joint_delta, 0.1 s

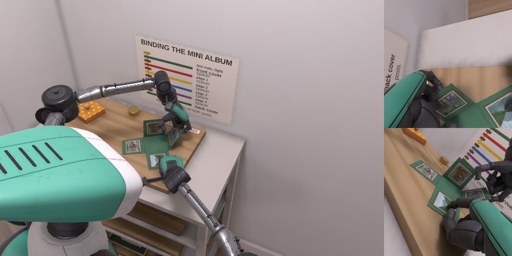R joints 81 15 -85 101 42 -46 36, 462 198 14, 14 25 -96, 48 83 29, 0, tips 32 78 94, 29 110 121, 6 40 64, -10 38 59, -22 38 54. L joints 109 58 -92 85 94 -78 -3, 569 305 87, -32 18 -93, -81 46 37, 34, tips 15 -13 109, 15 -81 111, 6 -44 74, -10 -40 66, -21 -39 59. Torso joints 175. Base. Camera 15 -431 925, 50 56 -66, 76 -65 2

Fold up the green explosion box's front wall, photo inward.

R503493494488508488497500t500500500i498490503m500500500r500500500l500500500 L519528503528506432501499t500501500i500501500m500499500r500500500l500500500 B500500500
